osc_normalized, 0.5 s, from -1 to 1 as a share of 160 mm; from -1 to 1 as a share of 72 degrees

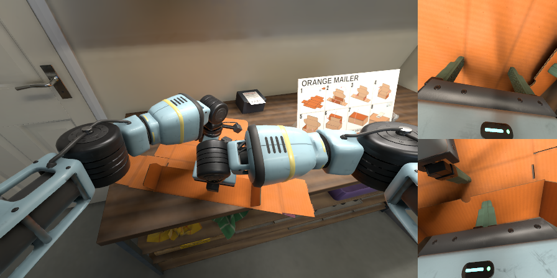R 483 -10 854, 35 -6 -93, -15 -99 1, 0. L 609 7 835, 0 1 -100, -99 14 0, 99. Base. Camera 191 3 1320, 72 3 -69, 4 -100 0

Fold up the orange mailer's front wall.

[-0.223, 0.032, 0.363, 0.000, 0.001, 0.007, 0.73, 0.005, -0.001, 0.006, 0.000, 0.000, 0.000, -0.82, 0.000, 0.000, 0.000]
